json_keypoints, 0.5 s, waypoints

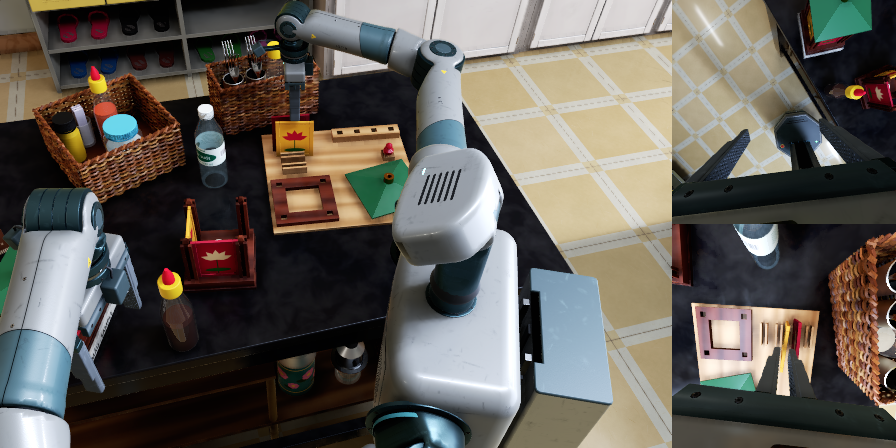R 430 -737 155, 0 0 -100, 24 -97 0, 15. L 514 95 378, 0 0 -100, 0 -100 0, 128. Base. Camera 152 528 1188, 8 -66 -75, -99 -17 4
{"right": {"points": [430.0, -737.6, 274.5, 425.5, -720.4, 154.6, 433.9, -754.6, 154.5]}, "left": {"points": [514.7, 94.9, 497.8, 514.5, 21.1, 377.7, 514.3, 169.1, 377.9]}, "base": [0.0, 0.0, 0.000]}

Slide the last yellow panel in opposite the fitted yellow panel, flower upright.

{"right": {"points": [430.2, -737.0, 226.4, 425.8, -720.0, 106.4, 434.2, -754.1, 106.4]}, "left": {"points": [514.1, 95.2, 498.0, 514.2, 21.2, 377.9, 513.9, 169.2, 378.0]}, "base": [0.0, 0.1, 0.000]}
